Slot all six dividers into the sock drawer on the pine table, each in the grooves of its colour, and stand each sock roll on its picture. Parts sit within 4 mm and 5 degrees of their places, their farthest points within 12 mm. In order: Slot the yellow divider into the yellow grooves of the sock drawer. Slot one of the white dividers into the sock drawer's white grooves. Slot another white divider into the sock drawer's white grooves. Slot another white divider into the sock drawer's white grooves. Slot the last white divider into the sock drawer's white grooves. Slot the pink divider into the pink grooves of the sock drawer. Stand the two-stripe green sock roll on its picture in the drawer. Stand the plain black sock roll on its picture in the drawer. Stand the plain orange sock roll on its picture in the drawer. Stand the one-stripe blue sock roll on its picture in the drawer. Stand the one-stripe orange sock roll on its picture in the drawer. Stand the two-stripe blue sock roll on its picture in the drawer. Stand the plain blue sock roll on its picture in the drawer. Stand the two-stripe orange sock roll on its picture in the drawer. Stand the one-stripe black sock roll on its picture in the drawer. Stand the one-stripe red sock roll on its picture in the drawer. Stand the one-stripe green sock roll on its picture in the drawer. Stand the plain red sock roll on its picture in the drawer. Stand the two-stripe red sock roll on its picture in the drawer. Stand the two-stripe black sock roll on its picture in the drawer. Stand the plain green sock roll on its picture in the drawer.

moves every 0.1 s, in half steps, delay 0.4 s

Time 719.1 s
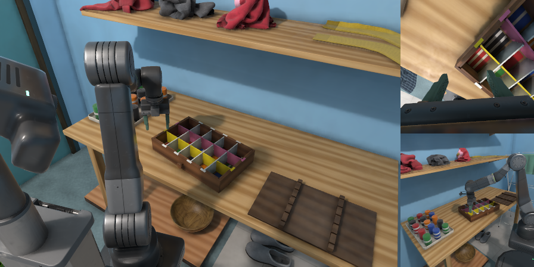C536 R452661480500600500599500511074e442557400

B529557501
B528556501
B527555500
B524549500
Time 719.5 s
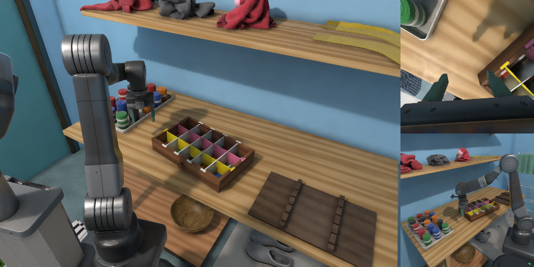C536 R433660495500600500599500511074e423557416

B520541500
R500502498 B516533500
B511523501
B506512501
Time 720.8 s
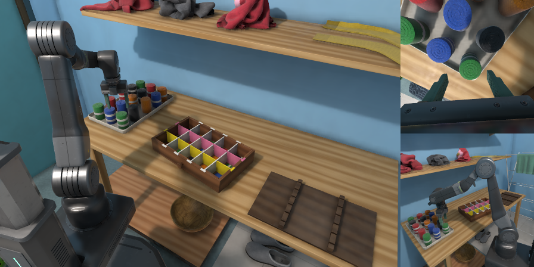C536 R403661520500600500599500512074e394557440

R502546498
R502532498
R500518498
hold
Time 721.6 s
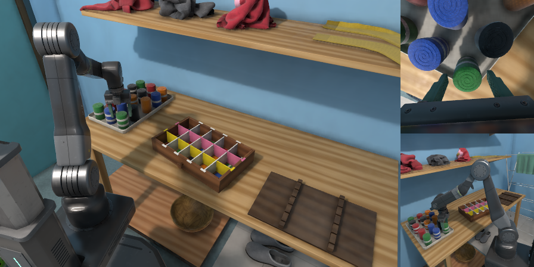C536 R405673520500600500599500512074e394560446

R500502498
hold
hold
hold
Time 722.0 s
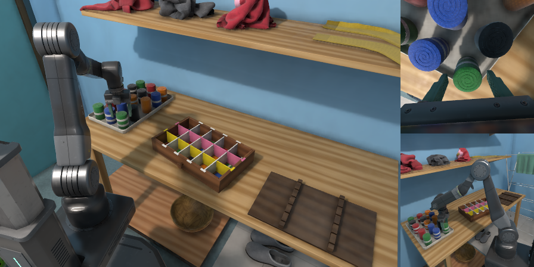C536 R405673520500600500599500511074e394560446

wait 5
R502502500
hold
hold
R500502498
hold
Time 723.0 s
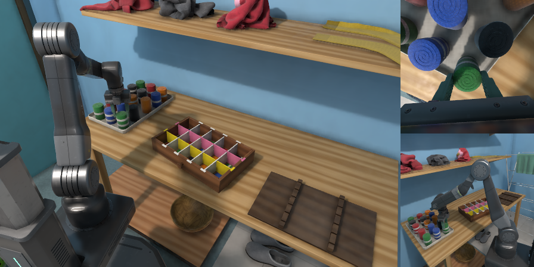C536 R405673520500600500599500511051e394560446

R500500498
R500488498
R505470497
R522450486
R543438473
R565440459
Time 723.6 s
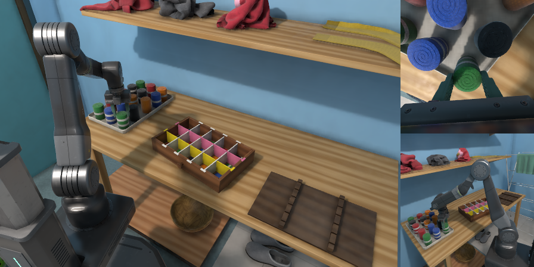C536 R405672520500600500599500511051e395560446

R579450452
R586460448
R589468444
R591474443
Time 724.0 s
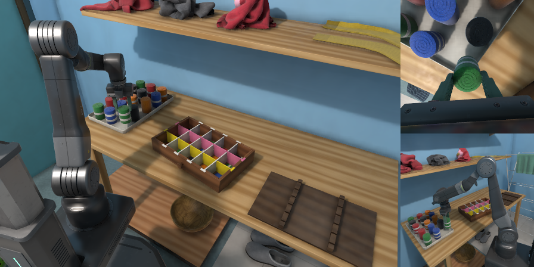C536 R414659514500600500599500511051e398556436

R593478445
R593482443
R593488443
R593492443
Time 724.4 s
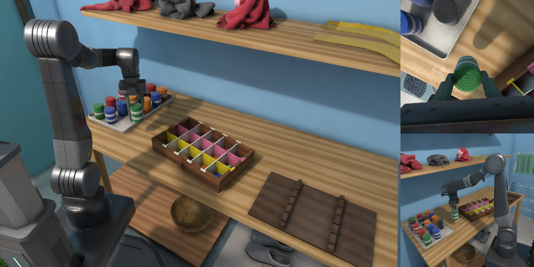C536 R430652504499600500599501511051e401553427

R595494444
R595496444
R595500444
R595502442
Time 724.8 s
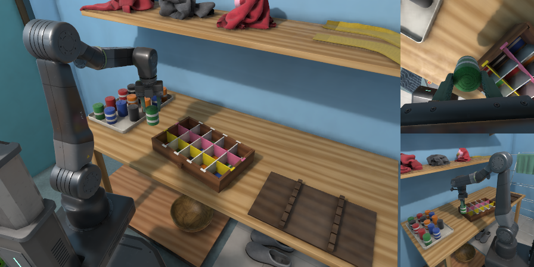C536 R453648490499600500599501511051e406552421

R595502442
R595502444
R595504444
R595504444
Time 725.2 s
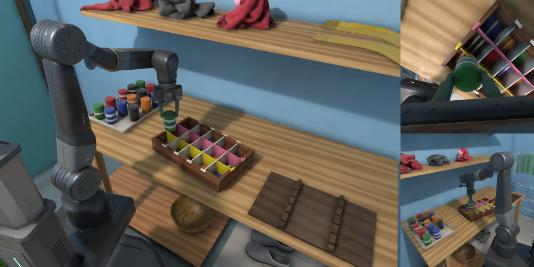C536 R473647478499600500599501511051e411553420

R595504444
R595502444
R593502443
R591504443
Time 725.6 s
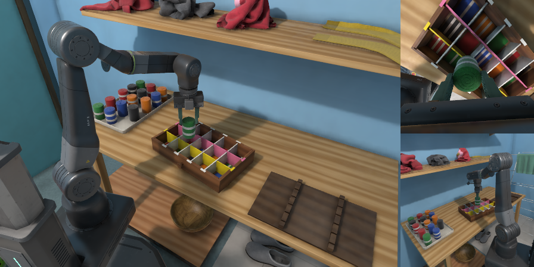C536 R494647465499600500599501511051e420555422

R589506444
R579510452
R564512461
R541512474
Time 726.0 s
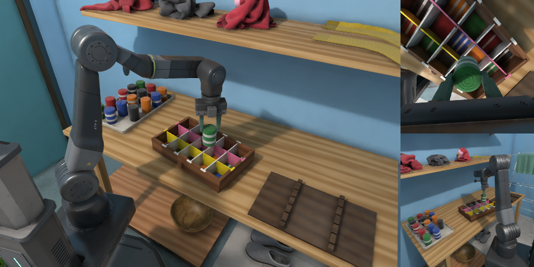C536 R512647454499600500599501511051e429557423

R522512486
R507508495
hold
R498500500
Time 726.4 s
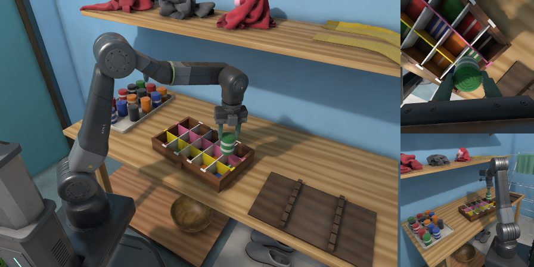C536 R528650444499600500599501511051e443563423

hold
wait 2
R498500502
hold
R498500502
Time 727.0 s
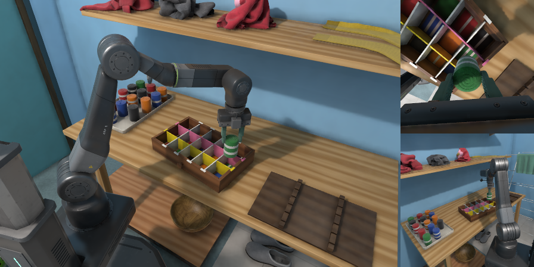C536 R529650444500600500599500511051e444563423

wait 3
R498518500
R498538500
R498562500
R498578500
R498576500
R498560500
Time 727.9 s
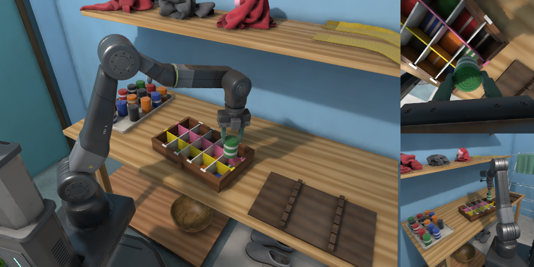C536 R529653444500600500599500511051e444563424

R498540500
R498526500500500500524
R498512500
hold
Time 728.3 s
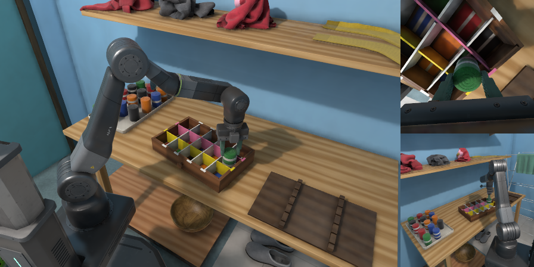C536 R529669444500600500599500511051e450567426

hold
hold
hold
hold
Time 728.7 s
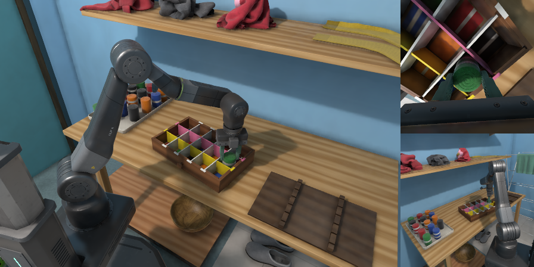C536 R529672444500600500599500511070e451568427

hold
R498486500
R495470503
R480456516
R459450534
R435458549
R420474562
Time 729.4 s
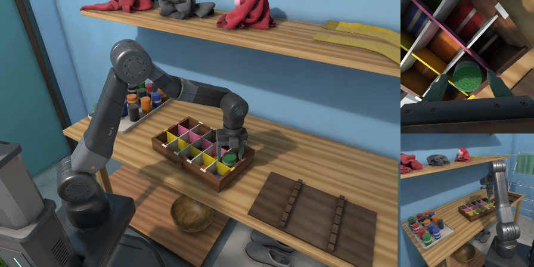C536 R529671444500600500599500511075e451567426

R415488567
R415494569
R415500569
R413502568
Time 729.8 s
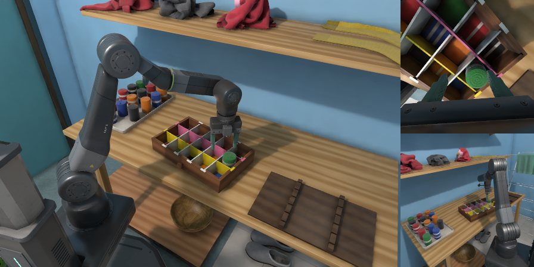C536 R519661452500600500599500511075e438561427

R413502568
R415500569
R415500569
R415502569
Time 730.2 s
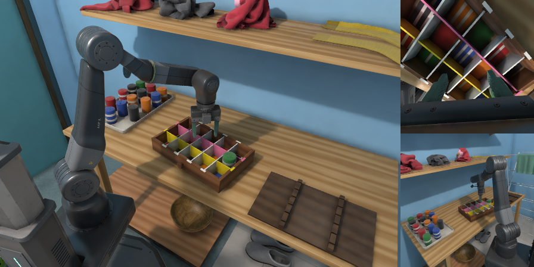C536 R501660467500600499599500511075e427558429

R415502569
R415502569
R415502569
R415502569
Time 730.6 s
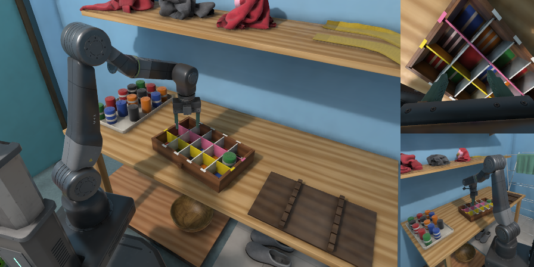C536 R482659482500600499599500511075e419556431

R415502569
R415502569
R415502569
R415502567
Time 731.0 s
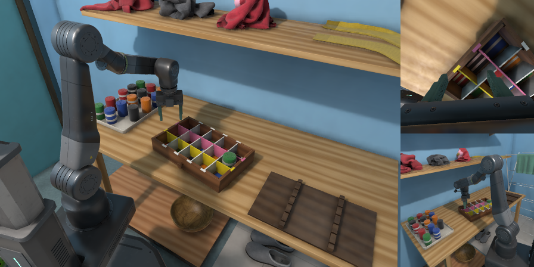C536 R463660497500600499599500511075e413556435

R415500569
R415502569
R415506567
R420508564
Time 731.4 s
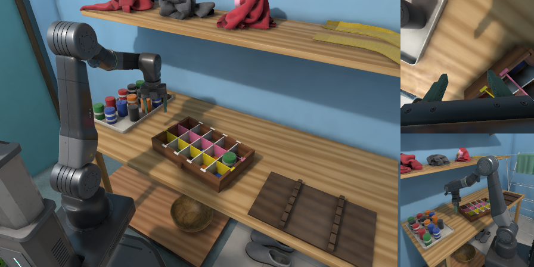C536 R445660513500600499599500511075e407558441

R429512558
R442514546
R463516528
R480516514
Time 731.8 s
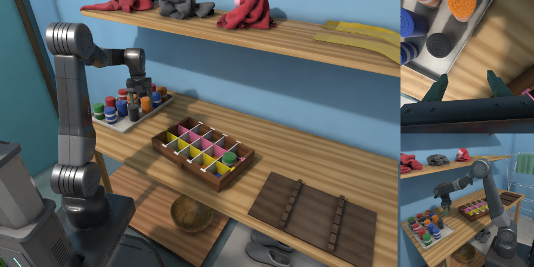C536 R428660526500600499599500511075e403560447

R493512505
hold
hold
hold
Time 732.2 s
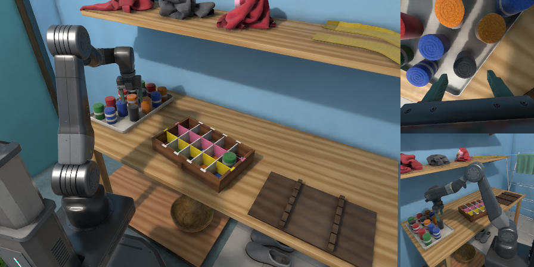C536 R416662536500600499599500511075e399564455

hold
hold
R502500498
hold
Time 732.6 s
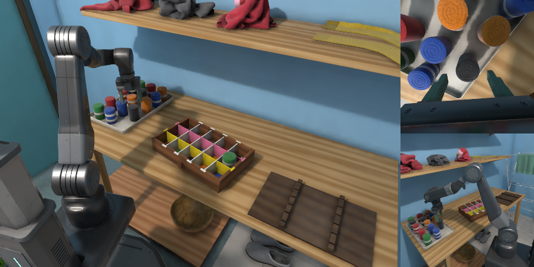C536 R415664537500600500599500511075e398564456

hold
R500502498
hold
R500504498
R500518498
R500536500
R500544500
R500540498
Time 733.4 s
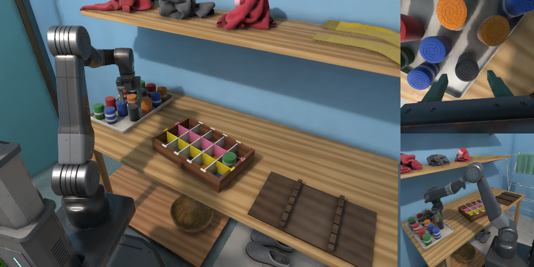C536 R415664536500600500599500511075e398564456

R500524498
hold
hold
R500502498500500500461
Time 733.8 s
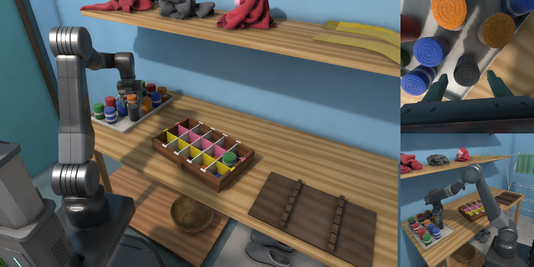C536 R415670537500600500599500511075e398566458

hold
hold
hold
hold
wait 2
